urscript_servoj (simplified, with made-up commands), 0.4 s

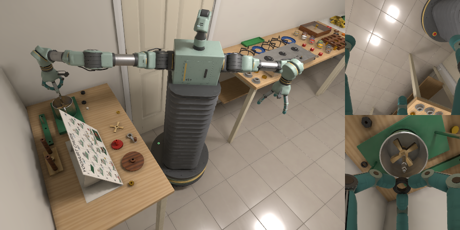R joints 119 60 88 48 33 100 71, 128 -820 222, 0 1 -100, 88 -47 0, 21, tips 0 -20 132, 16 8 132, -15 8 132. L joints 134 97 -102 133 -137 156 -115, 241 440 287, 1 0 -100, 0 -100 0, 142, tips 0 82 147, 71 -41 147, -71 -41 147. Torso joints 430. Base. Camera 1122 -224 1113, -68 7 -73, 3 100 7
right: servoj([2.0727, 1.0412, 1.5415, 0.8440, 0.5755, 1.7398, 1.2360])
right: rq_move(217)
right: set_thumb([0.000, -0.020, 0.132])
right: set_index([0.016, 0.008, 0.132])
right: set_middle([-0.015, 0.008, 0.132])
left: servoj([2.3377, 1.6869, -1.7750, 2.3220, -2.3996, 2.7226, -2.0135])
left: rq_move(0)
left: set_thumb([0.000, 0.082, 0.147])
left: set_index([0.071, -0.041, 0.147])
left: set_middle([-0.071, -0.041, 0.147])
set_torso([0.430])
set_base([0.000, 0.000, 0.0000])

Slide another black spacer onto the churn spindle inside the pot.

right: servoj([2.0413, 1.0556, 1.5760, 0.8208, 0.5932, 1.7223, 1.2564])
right: rq_move(243)
right: set_thumb([0.000, -0.017, 0.130])
right: set_index([0.011, 0.005, 0.129])
right: set_middle([-0.010, 0.005, 0.128])
